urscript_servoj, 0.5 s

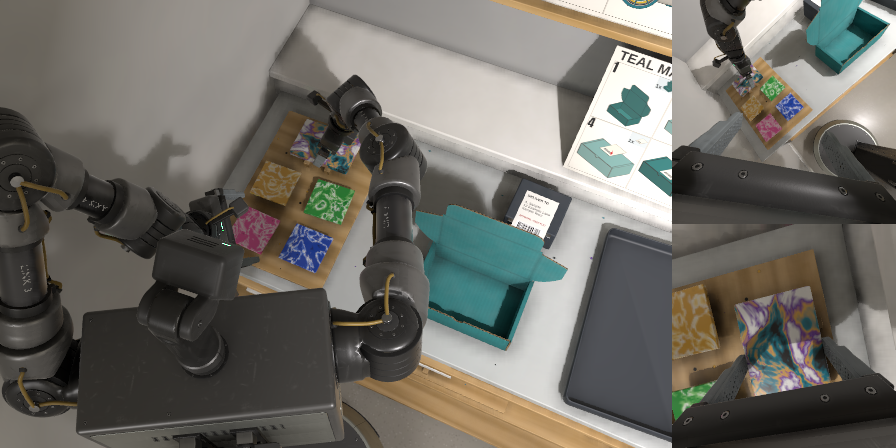R joints 78 13 -116 38 -44 23 -112, 705 -195 45, 17 30 -94, 87 -50 0, 102. L joints 154 -7 -121 143 -22 -18 -35, 338 -33 380, 38 -42 -82, -92 -13 -36, 110. Torso joints 873. Base. Camera -246 -210 1574, 43 1 -90, -9 -99 -5
servoj([1.3646, 0.2215, -2.0224, 0.6689, -0.7619, 0.4004, -1.9621]) # right
rq_move(20) # right
servoj([2.6920, -0.1164, -2.1060, 2.5005, -0.3858, -0.3109, -0.6147]) # left
rq_move(0) # left
set_torso([0.873])
set_base([0.000, 0.000, 0.0000])

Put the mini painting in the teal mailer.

servoj([1.4810, 0.3787, -1.9187, 1.0711, -0.8574, 0.2116, -1.8414]) # right
rq_move(40) # right
servoj([2.6938, -0.1172, -2.1048, 2.5010, -0.3858, -0.3104, -0.6128]) # left
set_base([0.000, 0.000, 0.0003])
